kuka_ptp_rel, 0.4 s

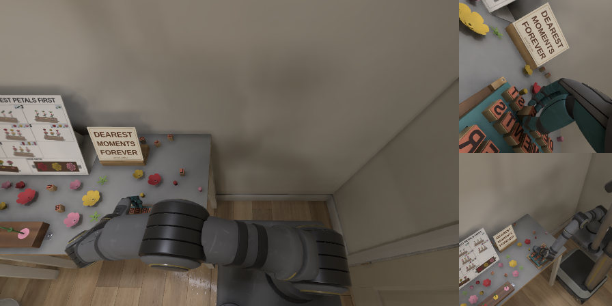R joints -86 57 2 78 -56 67 114, 220 464 51, 18 -20 -96, 98 5 17, 15, tips 12 26 104, 19 54 105, 5 54 105. Torso joints 578. Base. Head 1 57. Camera 8 161 736, 54 1 -84, 1 -100 0

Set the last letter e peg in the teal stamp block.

PTP_REL {A1 4.09, A2 4.22, A3 3.31, A4 -9.16, A5 5.01, A6 4.71, A7 -12.60}
GRIP(0.1)
